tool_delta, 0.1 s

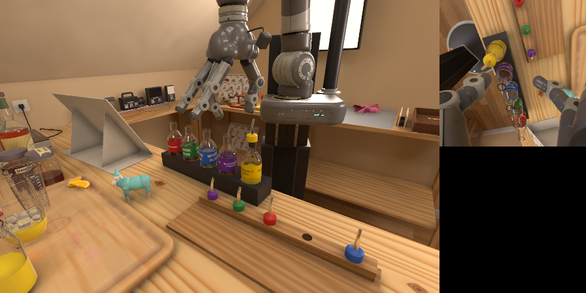R 31 106 516, 1 100 0, -85 1 -53, 65, tips 0 -45 176, 30 119 162, 0 43 178, -30 124 157. Base. Camera 373, -1 37 93, 100 3 0

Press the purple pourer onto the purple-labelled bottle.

R499521508499500517500t500500500i500503497m500500500r500500500 B500500500
